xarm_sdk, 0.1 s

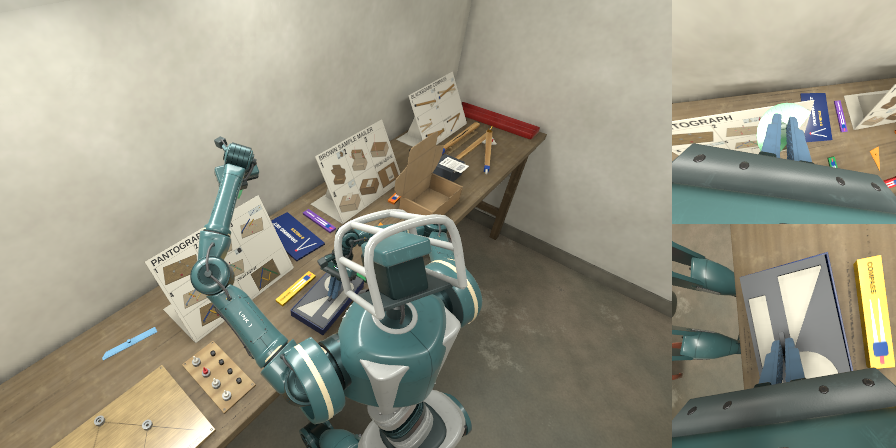R 362 -55 56, -17 37 -91, 93 36 -3, 6. L 631 112 405, 60 -7 -80, -13 -99 0, 9. Base. Camera -339 405 1112, 62 -42 -67, -56 -83 0
right.set_servo_cartesian([361.5, -55.1, 55.8, -178.4, -23.9, 110.3])
right.set_gripper_position(47)
left.set_servo_cartesian([630.9, 111.6, 405.3, -179.8, -37.3, -7.3])
left.set_gripper_position(72)
base.move(0.0, 0.0, 0.0)

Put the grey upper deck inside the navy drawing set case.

right.set_servo_cartesian([361.8, -53.3, 55.9, -177.9, -24.5, 110.1])
right.set_gripper_position(0)
left.set_servo_cartesian([630.8, 111.8, 405.3, -179.8, -37.3, -7.3])
left.set_gripper_position(55)
base.move(0.0, -0.1, 0.0)
